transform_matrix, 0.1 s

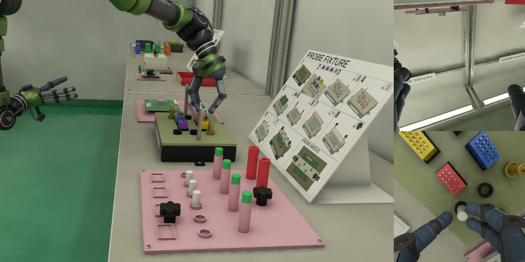R 568 112 78, -3 0 -100, -82 57 2, 17, tips 0 -18 146, 12 17 147, -12 16 146. L 148 366 79, 91 27 31, -32 94 13, 126, tips 0 75 145, 12 -74 147, -12 -74 147. Base. Camera 355 -961 325, 17 94 -28, 99 -16 6
right matrix: -0.571 -0.820 -0.030 0.568 -0.820 0.572 -0.004 0.112 0.020 0.022 -1.000 0.078; gripper: 0.017; thumb: 0.000 -0.018 0.146; index: 0.012 0.017 0.147; middle: -0.012 0.016 0.146
left matrix: 0.249 -0.325 0.912 0.148 0.222 0.936 0.273 0.366 -0.943 0.134 0.305 0.079; gripper: 0.126; thumb: 0.000 0.075 0.145; index: 0.012 -0.074 0.147; middle: -0.012 -0.074 0.147
base: 0.000 0.000 0.000

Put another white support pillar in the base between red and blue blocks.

right matrix: -0.572 -0.820 -0.031 0.564 -0.820 0.572 -0.004 0.096 0.021 0.023 -1.000 0.099; gripper: 0.018; index: 0.012 0.018 0.147
left matrix: 0.249 -0.325 0.912 0.148 0.223 0.936 0.272 0.366 -0.942 0.135 0.306 0.079
